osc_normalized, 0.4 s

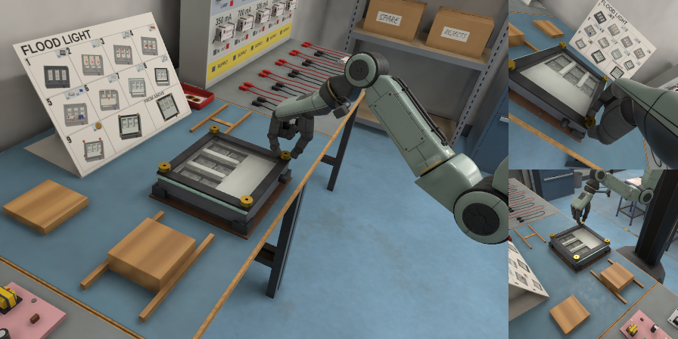R 575 -46 81, 0 0 -100, 98 18 0, 6, tips 11 38 148, 26 74 150, 8 54 84, -13 50 74. Base. Camera 215 692 576, 42 -71 -57, -80 -58 13

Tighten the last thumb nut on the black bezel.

[0.000, 0.000, 0.000, 0.000, 0.000, 0.000, 1.00, -0.016, -0.066, 0.014, -0.016, 0.063, 0.019, 0.000, 0.000, 0.000, 0.000, 0.000, 0.000, 0.000, 0.000, 0.000]
